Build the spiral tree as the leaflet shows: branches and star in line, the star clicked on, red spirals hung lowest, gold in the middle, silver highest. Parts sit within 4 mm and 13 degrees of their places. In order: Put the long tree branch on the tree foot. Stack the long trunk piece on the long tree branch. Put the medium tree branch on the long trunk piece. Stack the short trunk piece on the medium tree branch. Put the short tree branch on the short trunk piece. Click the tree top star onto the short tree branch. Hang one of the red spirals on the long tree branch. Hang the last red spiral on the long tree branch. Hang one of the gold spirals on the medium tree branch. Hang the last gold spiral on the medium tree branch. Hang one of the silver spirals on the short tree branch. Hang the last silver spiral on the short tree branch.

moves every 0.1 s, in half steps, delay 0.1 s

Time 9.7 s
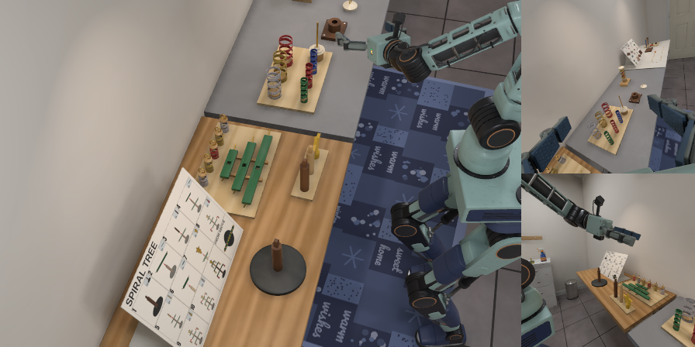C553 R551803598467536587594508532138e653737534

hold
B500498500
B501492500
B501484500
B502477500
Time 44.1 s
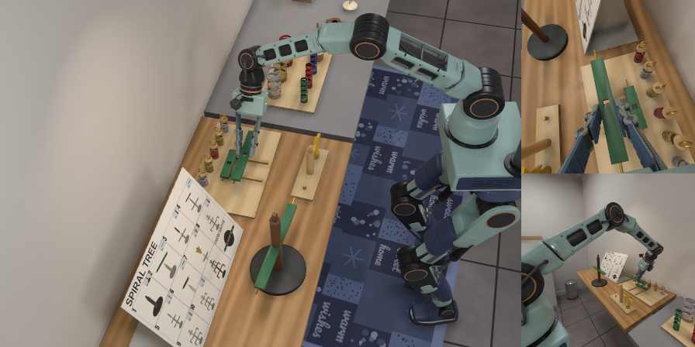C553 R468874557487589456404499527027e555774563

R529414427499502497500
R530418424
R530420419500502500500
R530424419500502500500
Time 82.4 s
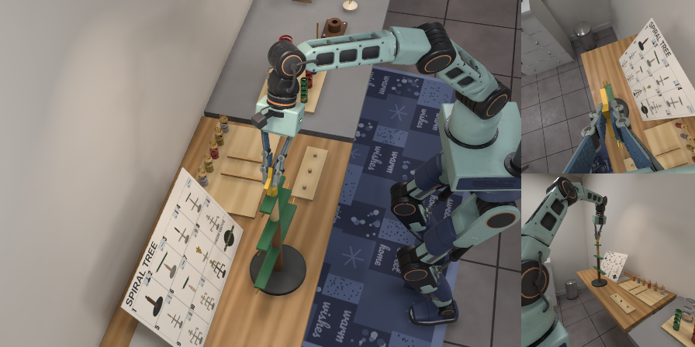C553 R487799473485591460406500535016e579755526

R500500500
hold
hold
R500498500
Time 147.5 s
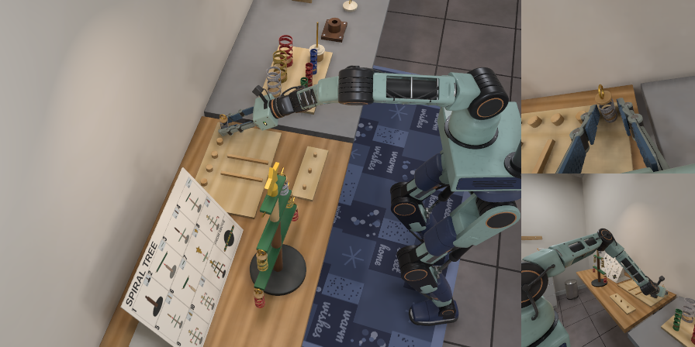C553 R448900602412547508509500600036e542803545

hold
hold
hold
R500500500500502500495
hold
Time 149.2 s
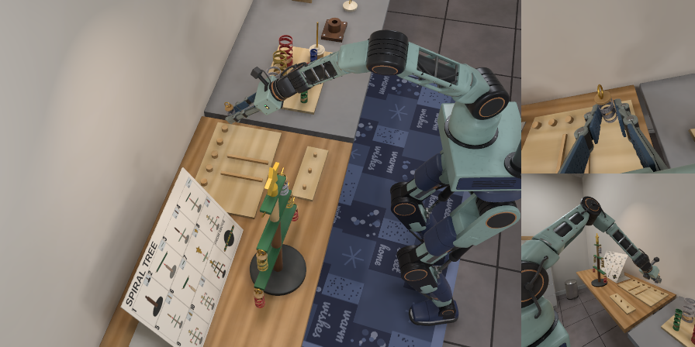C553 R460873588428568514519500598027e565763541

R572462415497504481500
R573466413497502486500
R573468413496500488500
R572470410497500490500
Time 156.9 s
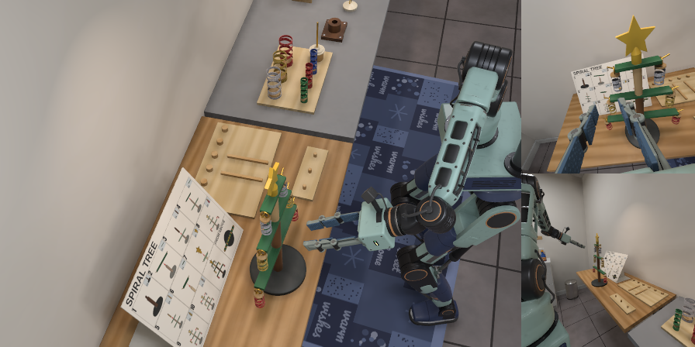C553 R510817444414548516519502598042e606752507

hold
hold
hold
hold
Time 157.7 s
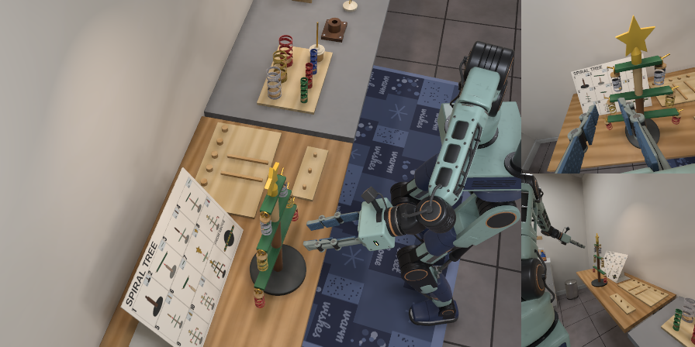C553 R510817444414548516519502598042e606751507

done
